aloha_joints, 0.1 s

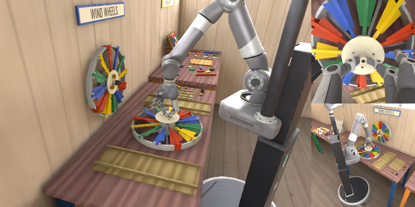R joints -11 24 28 125 -30 40 44, 408 254 918, 1 0 -100, 100 -2 1, 18, tips 0 -21 175, 30 94 177, 0 20 178, -30 95 176. Torso joints 769. Base. Camera -291 1059 1520, 63 -63 -46, -70 -71 2
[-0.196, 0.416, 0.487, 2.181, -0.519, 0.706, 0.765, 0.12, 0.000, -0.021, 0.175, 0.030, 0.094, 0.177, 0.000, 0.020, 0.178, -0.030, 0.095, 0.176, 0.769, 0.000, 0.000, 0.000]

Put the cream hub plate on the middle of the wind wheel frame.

[-0.218, 0.422, 0.473, 2.191, -0.544, 0.680, 0.787, 0.02, 0.000, -0.002, 0.168, 0.030, 0.094, 0.177, 0.000, -0.008, 0.165, -0.030, 0.095, 0.176, 0.769, 0.000, 0.000, 0.000]
